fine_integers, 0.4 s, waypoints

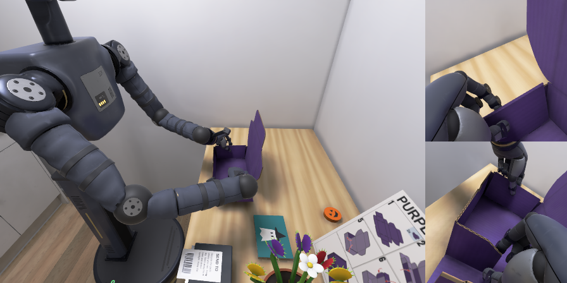R 536 -47 43, -15 24 -96, 2 97 24, 5, tips 15 33 124, 15 61 126, 6 43 74, -10 40 66, -21 39 59. L 536 181 59, 42 7 -90, -18 -97 -15, 0, tips 19 -39 122, 22 -61 125, 6 -45 62, -10 -43 56, -22 -42 51. Base. Camera 520 -613 660, -6 82 -57, 100 5 -4
53594,-4727,4310,21,-29696,-3583,463,1510,3274,12395,1533,6135,12578,641,4340,7400,-985,4001,6632,-2149,3940,5913,53642,18085,5935,-29426,3128,-6455,0,1922,-3913,12223,2160,-6139,12463,639,-4512,6244,-1044,-4279,5556,-2213,-4185,5078,0,0,0

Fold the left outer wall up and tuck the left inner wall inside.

53643,-4710,4241,19,-29675,-3574,481,1517,3257,12399,1509,6144,12578,632,4370,7340,-985,4101,6632,-2145,3966,5910,54049,18145,5890,-27706,4519,-6173,26,1936,-5484,11532,1866,-4416,11794,636,-4485,6322,-1065,-4306,5524,-2150,-4192,5147,-1,0,-1
